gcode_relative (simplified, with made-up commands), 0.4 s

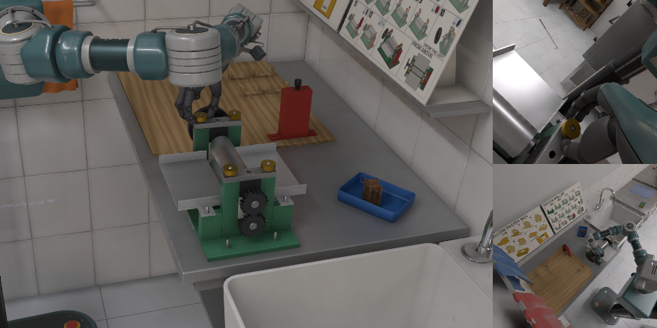R 424 -145 1028, -1 1 -100, -99 -17 0, 33, tips 15 23 124, 24 71 125, 6 71 125, -10 40 66, -22 39 60. Base. Camera -19 -1477 1739, 33 79 -51, 93 -36 6

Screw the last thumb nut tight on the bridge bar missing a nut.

G91 G1 X-0.4 Y-1.2 Z0.7 A0.1 B0.1 C31.4 S32.8
